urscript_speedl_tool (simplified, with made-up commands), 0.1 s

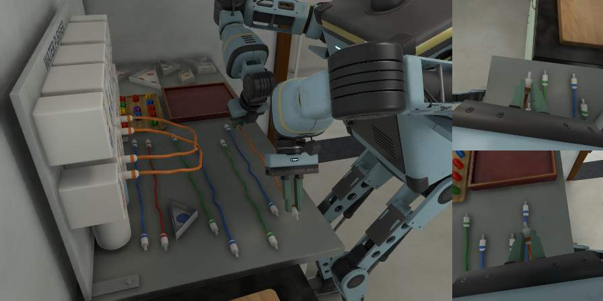R 46 540 958, -23 84 49, 91 1 42, 13. L 161 538 576, 7 84 -54, -99 -2 -15, 13. Base. Camera 1409, 1 56 83, 100 -1 0

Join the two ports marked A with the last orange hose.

right: speedl(in_tool([0.005, -0.117, -0.123, 0.34, -0.01, -0.53]), a=5)
right: rq_move(255)
left: speedl(in_tool([0.114, 0.091, -0.052, -0.37, -0.03, 0.55]), a=5)
left: rq_move(255)
set_base([0.000, 0.000, 0.00])
